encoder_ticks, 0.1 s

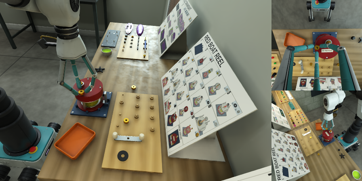R joints 133 31 -116 130 111 -67 27, 456 -52 122, 0 0 -100, 49 87 0, 26, tips 0 -19 199, 16 10 199, -17 10 200. Torso joints 261. Base. Camera 662 -470 530, -2 73 -68, 99 8 6
3561,2403,729,3529,3314,1281,2354,26,0,-19,199,16,10,199,-17,10,200,261,0,0,2048

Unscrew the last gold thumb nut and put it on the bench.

3608,2379,681,3525,3343,1326,2765,26,0,-19,199,16,10,199,-17,10,199,261,0,0,2048
